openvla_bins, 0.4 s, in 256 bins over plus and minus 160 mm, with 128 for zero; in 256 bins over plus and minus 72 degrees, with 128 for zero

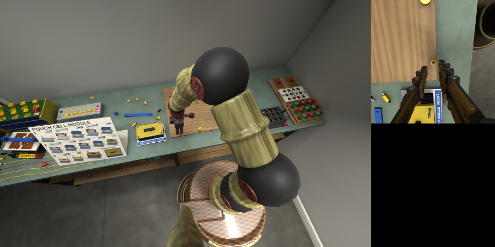R -43 41 928, 0 45 89, 20 87 -44, 24. Camera 942, 0 -45 -89

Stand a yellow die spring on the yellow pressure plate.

129 138 147 128 128 128 46
